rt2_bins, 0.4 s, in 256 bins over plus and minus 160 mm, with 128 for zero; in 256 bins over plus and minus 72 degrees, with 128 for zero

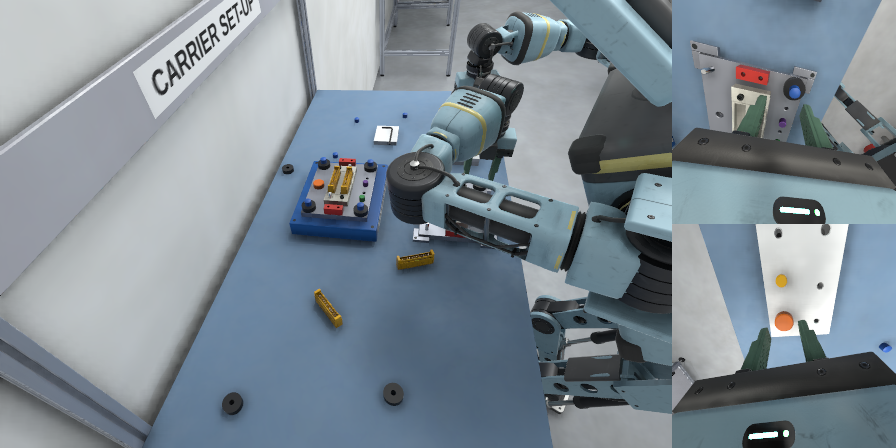R 502 -332 61, 0 0 -100, 83 55 0, 39. L 377 -63 66, 2 0 -100, -92 -40 -2, 48. Base. Camera 195 707 670, 46 -53 -71, -81 -58 -9

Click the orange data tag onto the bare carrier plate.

0 126 130 126 128 128 128 164 142 199 141 127 129 126 144 128 128 128
